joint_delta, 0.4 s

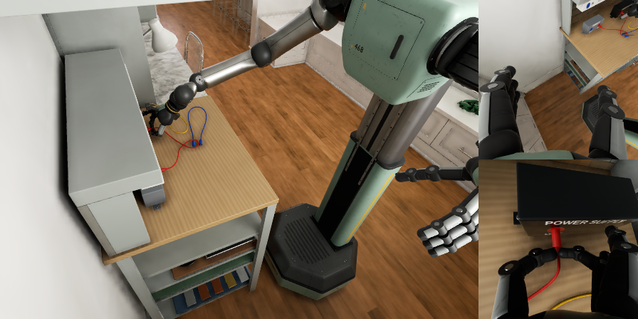R joints 31 34 -30 61 -17 -42 130, 731 -447 24, 62 -24 -75, -5 -96 27, 0, tips 0 -10 127, 23 79 144, 0 7 129, -23 79 145. L joints 111 120 -80 140 -68 18 172, 385 403 415, 65 -34 -68, -56 -82 -13, 126, tips 0 76 145, 23 -74 147, 0 -74 147, -23 -74 147. Torso joints 923. Base. Camera 788 517 783, -32 -63 -71, -91 41 5

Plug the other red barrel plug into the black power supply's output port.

R511494500495501499498500t500517488i500498501m500473479r500500500 L499499498498501499498500 B500500500
